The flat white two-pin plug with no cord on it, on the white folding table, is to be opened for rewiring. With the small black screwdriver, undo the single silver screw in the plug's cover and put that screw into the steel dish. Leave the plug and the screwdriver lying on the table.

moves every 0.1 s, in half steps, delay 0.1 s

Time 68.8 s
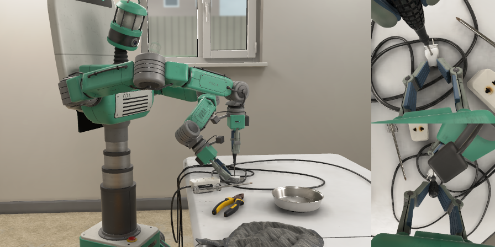C508 R546574597500600500492500600016e472500561 L539598599568572486479500402017e524529683

hold
R499494503
R499488503500506500500
R498486501500546500500
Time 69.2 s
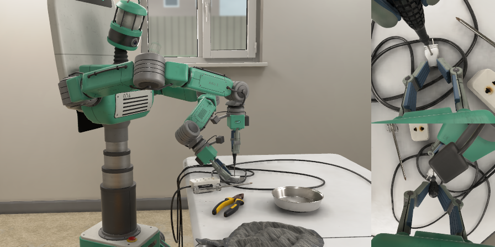C508 R546574597500600500492500600016e472500561 L539598599568572486479500402017e524529683

R497492499500588500500
R497496499500608500500e503492507
R497496499500612500500
R496496500500612500500e503492507
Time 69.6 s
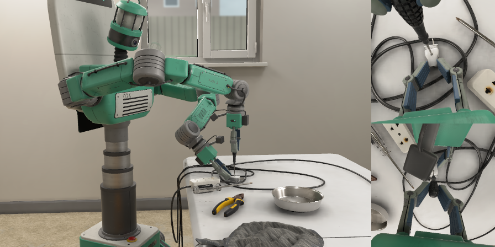C508 R546572597500600500544500590016e471497562 L539598599568572485479500402017e524529683

R496496501500612500500
R496496501500612500500
R494496502498614501500e502486512
R494496502498614501500
